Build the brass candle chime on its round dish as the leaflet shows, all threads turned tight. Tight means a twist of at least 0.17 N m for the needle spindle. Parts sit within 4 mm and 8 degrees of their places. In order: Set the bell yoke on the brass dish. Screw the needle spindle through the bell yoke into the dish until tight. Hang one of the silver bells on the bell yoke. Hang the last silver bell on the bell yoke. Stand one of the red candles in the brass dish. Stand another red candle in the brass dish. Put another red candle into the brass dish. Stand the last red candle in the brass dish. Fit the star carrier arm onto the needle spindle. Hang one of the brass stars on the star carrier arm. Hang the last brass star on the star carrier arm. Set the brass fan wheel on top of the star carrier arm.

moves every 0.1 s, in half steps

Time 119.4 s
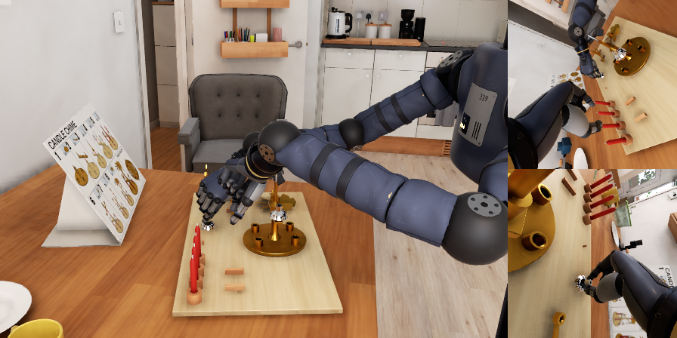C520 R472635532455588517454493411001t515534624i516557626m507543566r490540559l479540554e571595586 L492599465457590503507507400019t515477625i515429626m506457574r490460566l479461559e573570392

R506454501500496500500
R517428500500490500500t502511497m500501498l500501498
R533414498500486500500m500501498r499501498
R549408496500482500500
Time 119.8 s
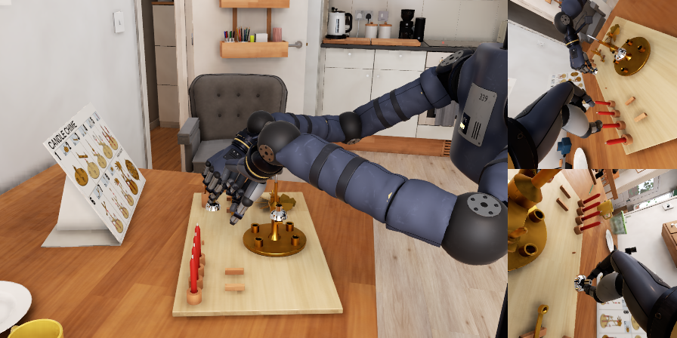C520 R477619532454588513461493408002t516534624i516557626m507544564r490541557l478541552e571592591 L492599465457590503507507400019t515477625i515429626m506457574r490460566l479461559e573570392

R562410493499480498500
R577420493499478498500m500501499r500502499l500501499
R586430491500478500500
R596444491502478499500
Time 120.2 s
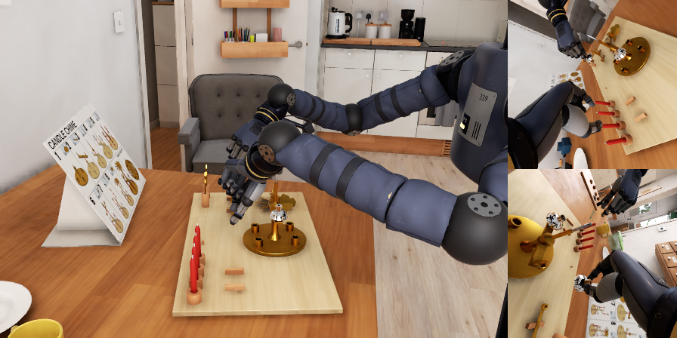C520 R491604530452588506474493404002t516534624i516557626m507545563r490543556l478542551e574588600 L492599465457590503507507400019t515477625i515429626m506457574r490460566l479461559e573570392

R600458490500478497500e526486545
R597486490499480498500
R584512489499484498500
R552530493500488497500
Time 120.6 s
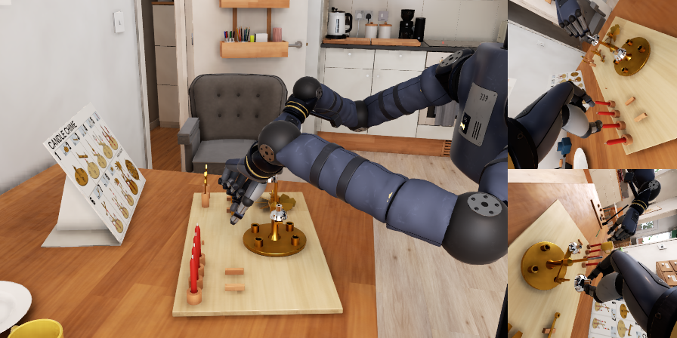C520 R513601528452588499489493401002t516534624i516557626m507546563r490543556l478542550e581587609 L492599465457590503507507400019t515477625i515429626m506457574r490460566l479461559e573570392

R520536497
R504526499 L500500500
hold
hold
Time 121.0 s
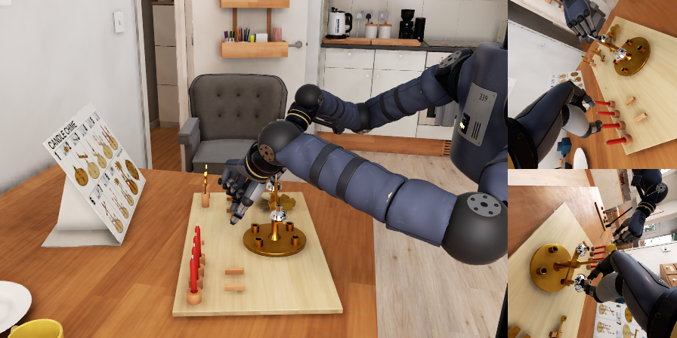C520 R514605527453588499491493401002t516534624i516557626m507546563r490543556l478542550e583589610 L492599465457590503507507400019t515477625i515429626m506457574r490460566l479461559e573570392

hold
R499500498497500500500
R497502500493500500500
R497504500493500500500
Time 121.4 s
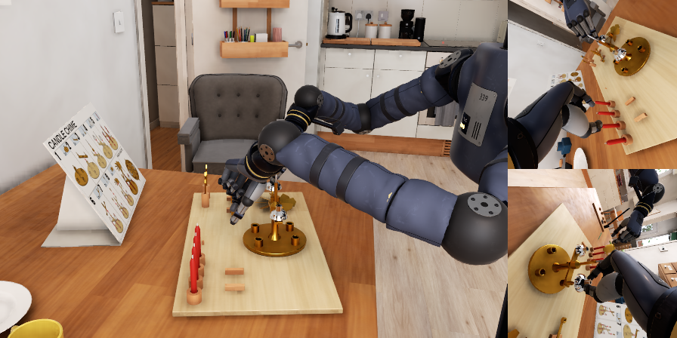C520 R513605527453588496491490401002t516534624i516557626m507546563r490543556l478542550e584590610 L492599465457590503507507400019t515477625i515429626m506457574r490460566l479461559e573570392

R500508500496500501500
R502510499
R500510500
R500508500
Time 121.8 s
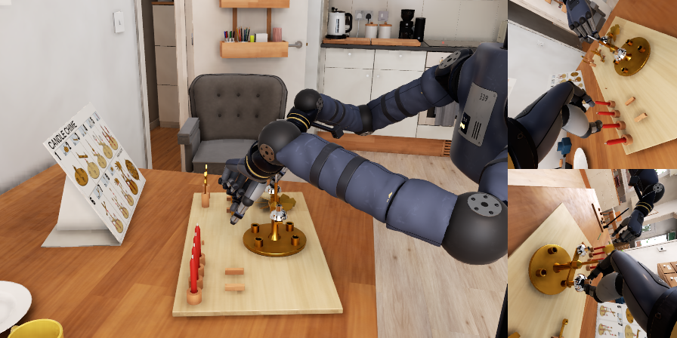C520 R513607527452588495491489401002t516534624i516557626m507546563r490543556l478542550e585591610 L492599465457590503507507400019t515477625i515429626m506457574r490460566l479461559e573570392

R500506500
R500508500
R500510500
R502510499
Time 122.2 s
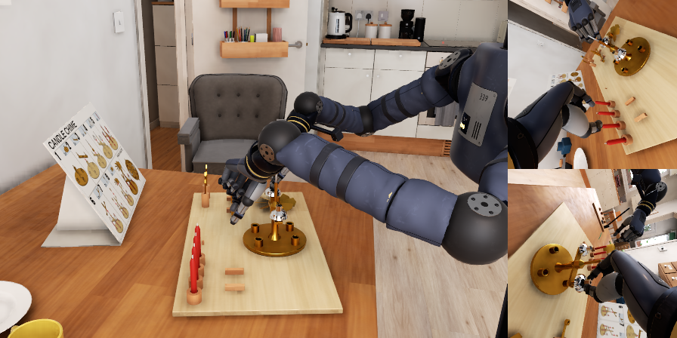C520 R513609527452588495491489401002t516534624i516557626m507546563r490543556l478542550e586591610 L492599465457590503507507400019t515477625i515429626m506457574r490460566l479461559e573570392

R500510500
R500510500
R500510500
R502508499
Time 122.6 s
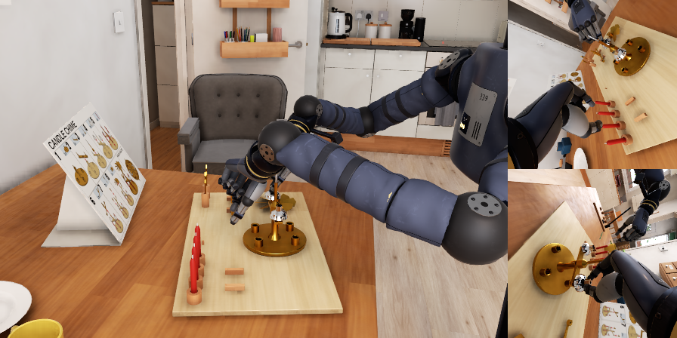C520 R513612527452588495491489401002t516534624i516557626m507546563r490543556l478542550e587592610 L492599465457590503507507400019t515477625i515429626m506457574r490460566l479461559e573570392

R502506499
R500504500
hold
hold
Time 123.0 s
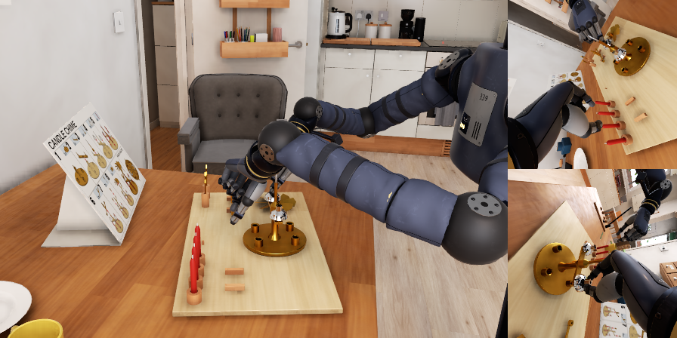C520 R513612527452588495491489401002t516534624i516557626m507546563r490543556l478542550e587593610 L492599465457590503507507400019t515477625i515429626m506457574r490460566l479461559e573570392

hold
R503500500t500505499i500494498 L488494514500494500500t500497499i500504499
Rt500501500i500499500 L473490530501490502500t501492498i501508498m500500498r500499498l500499499
R500500500t500499500i500502500 L454490549500482503500t500498500i500503500m500499500r500499500l500499500
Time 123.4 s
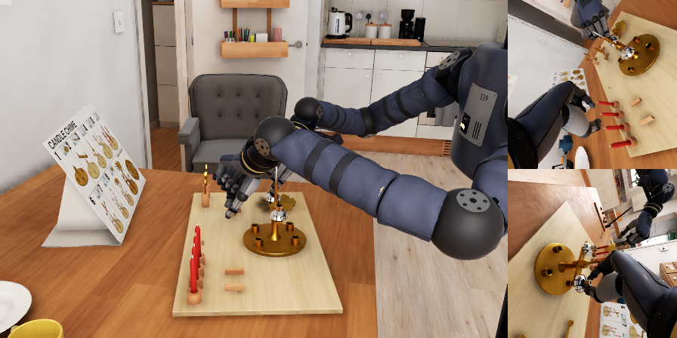C520 R514612527452588495491489401004t515532625i516558627m507546563r490543556l478542550e587593610 L488598469456590501512507401011t515472623i516435624m506457573r490460565l479461559e570570395

Rt500498500i500503500 L444496562498476504500t500496499i500504499m500500499r500500499l500500499e452486556
Rt501496500i500504500 L438506571498472504500t500493499i500507499m500500497r500500497l501500497e452490566
R500496500t500493499i499509499m500500502r500499502l500499501 L439518568499470506500t500501500i499500500m500500501r500500501l500500501
R500480500t500495499m500498506r500496503l501498505 L450538557499472506500t500498500i500502500m500500501r500500501l500500501
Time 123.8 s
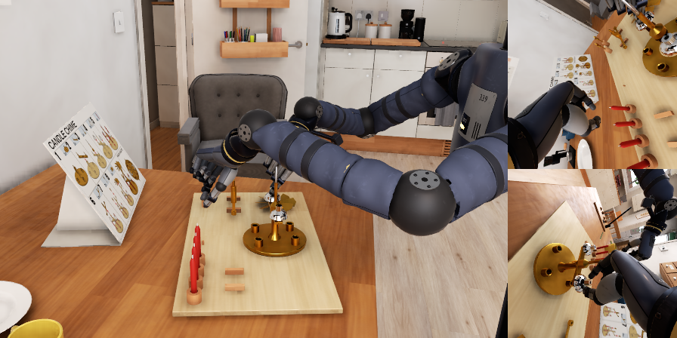C520 R513612527452588495491489401013t515527624i516564626m507545564r490542557l478541551e587593610 L475601483455589491532507405007t515469623i515437624m507457573r490460565l479461558e560569409

R500460503t499499500i499505500m500499504r500498506l500499504 L463554540499474506500t500505501i500495501m500500502r500500502l500500502
R496444511502500499500t500501500i500501500m500499506r500499504l501498504 L481556522500482503500i500496501m500500501
R487436522m499501504r500500503l501499504 L495546506
R473448550502500496500m499501504r500500502l501499504 L499528498501496502500
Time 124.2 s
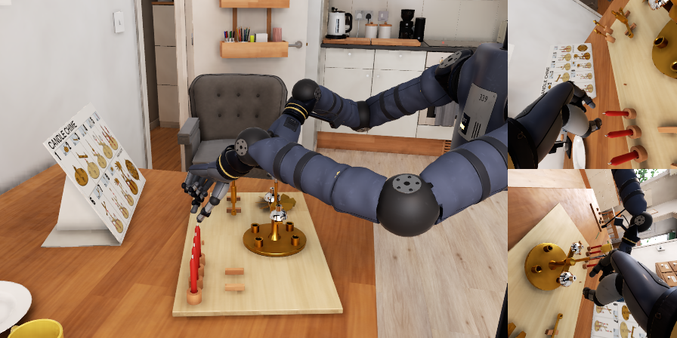C520 R511600531453588495491490401013t515527624i515567626m506544571r490540562l479539557e584588611 L471611487455588486541507409013t515473624i515433625m507457574r490460566l479461559e558573416

R459466576502500496500t500496500i500503500m500500502r500500502
R453484590502500496500m500500502r500500502 L501500502
R451496594502502496500r500500502l500500501
R451506592502502496500m500500502r500500502
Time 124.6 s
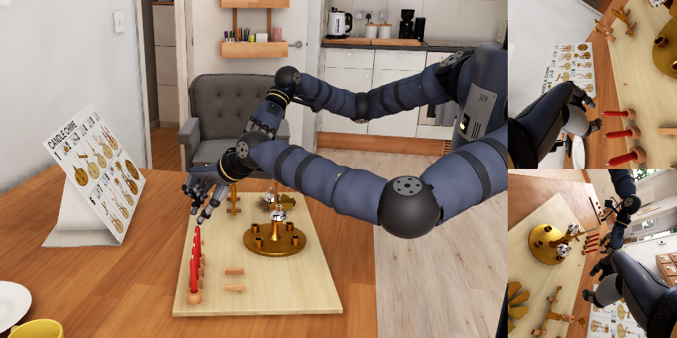C520 R501597550456590497490491401019t515523624i515570626m506544573r490540565l479539559e584582616 L471611487455588486542507410013t515473624i515433625m507457574r490460566l479461559e558574416

R453508585503500498500
R461510569503500498500m500499501
R471508552
R486504528
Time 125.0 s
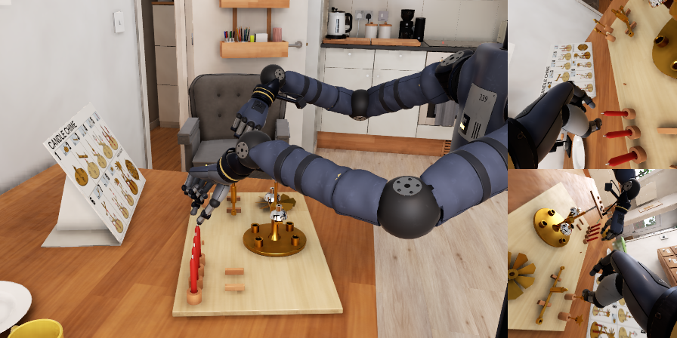C520 R494599564457590498490493401018t515523624i515570626m506544574r490540566l479539560e583580616 L471611487455588486542507410013t515473624i515433625m507457574r490460566l479461559e558574416

hold
hold
hold
L500516500
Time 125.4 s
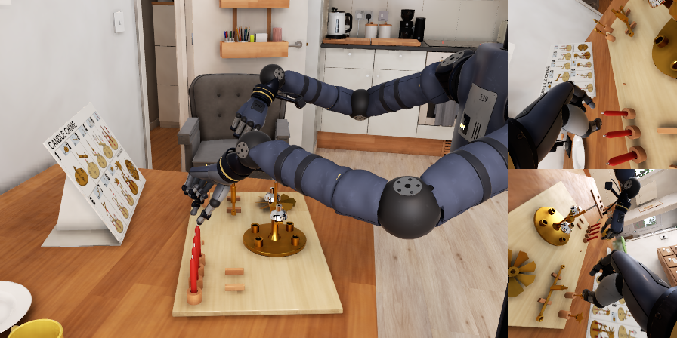C520 R494599564457590498490493401018t515523624i515570626m506543574r490540566l479539560e583580616 L471612487455588486542507410013t515473624i515433625m507457574r490460566l479461559e558574416

L502532499
L502538499
L500534500498500501500t500498501i500502500
R500500500 L501530502t500497500i500504499
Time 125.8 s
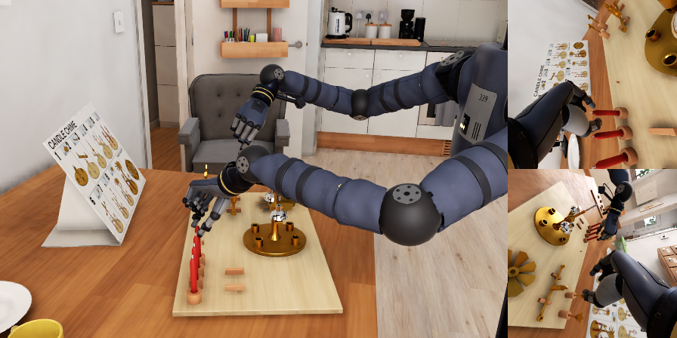C520 R494599564457590498490493401018t515523624i515570626m506543574r490540566l479539560e583580616 L471620487455588486542507410012t515472624i515434625m507457574r490460566l479461559e559577417

L501520502t500498500i500502500
L500510500
hold
hold
L502500499t500497500i500504500
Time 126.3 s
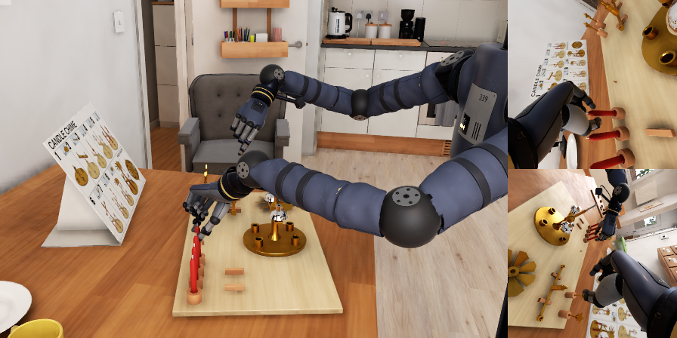C520 R494599564457590498490493401018t515523624i515570626m506543574r490540566l479539560e583580616 L471621487455588485542507410010t515471624i515436626m507457574r490460566l479461559e560579417

Lt500496500i500505500
Li500506500
Lt500496500i501506500
Lt500496500i501506500
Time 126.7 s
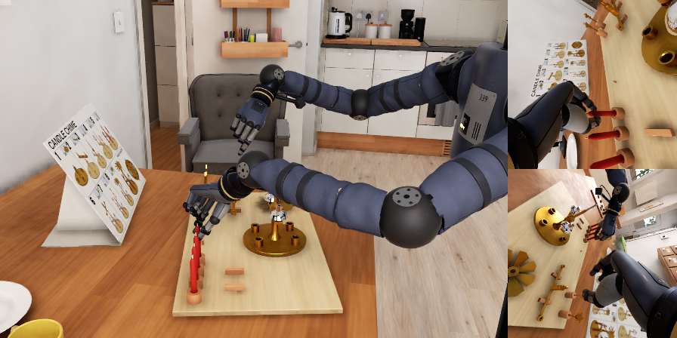C520 R494599564457590498490493401018t515523624i515570626m506543574r490540566l479539560e583580616 L471622487455588485542507410002t515467624i516442626m507457574r490460566l479461559e560579417

Lt499500500i500504500
Lt500496499i501505498
Lt501491497i502509496m500500497r500500497l500500498
Lt501489496i501509496l501500497
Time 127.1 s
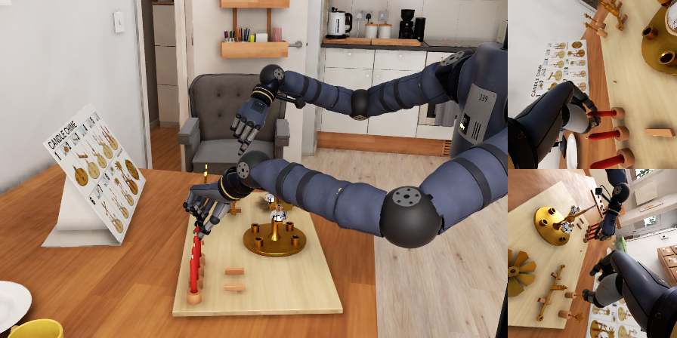C520 R494599564457590498490493401018t515523624i515570626m506543574r490540566l479539560e583580616 L471621487455588485542507410001t515467625i516444625m507457573r490460565l478461559e560579417

Lt501488497i501510497m500500497r500500497
Lt501489497m500500497r500500497l501499497
Lt501490497m500500497r500500497
Li502511496m500500497r500500497l500500498
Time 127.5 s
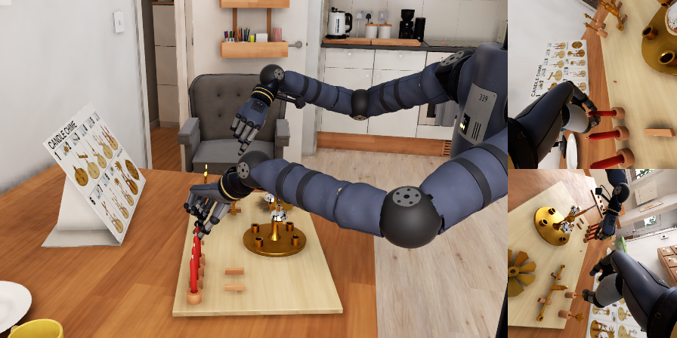C520 R494599564457590498490493401018t515523624i515570626m506543574r490540566l479539560e583580616 L471622487455588485542507410000t515465624i516444626m507457569r490460561l479460555e560579417

L500496500m500500497r500500497l500500498
L500480500
L500460500m500500497r500499498l500499498
L505448496500502500500
